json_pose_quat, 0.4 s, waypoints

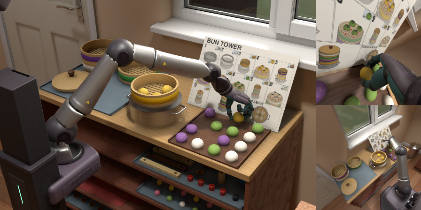R 591 -432 51, -6 -6 -100, 70 -71 0, 39, tips 15 19 124, 24 73 125, 7 73 125, -9 40 61, -21 40 55. Base. Camera -808 -1115 1045, 68 52 -52, 59 -81 -5
{"arm": {"position": [0.591, -0.432, 0.051], "rotation": [0.017, 0.924, 0.379, -0.039], "gripper": 0.039, "thumb": [0.015, 0.019, 0.124], "index": [0.024, 0.073, 0.125], "middle": [0.007, 0.073, 0.125], "ring": [-0.009, 0.040, 0.061], "little": [-0.021, 0.040, 0.055]}, "base": [0.000, 0.000, 0.000]}

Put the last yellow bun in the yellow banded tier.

{"arm": {"position": [0.579, -0.347, 0.108], "rotation": [0.017, 0.924, 0.379, -0.040], "gripper": 0.023, "thumb": [0.015, 0.025, 0.123], "index": [0.024, 0.069, 0.124], "middle": [0.007, 0.069, 0.124], "ring": [-0.010, 0.041, 0.059], "little": [-0.021, 0.041, 0.053]}}
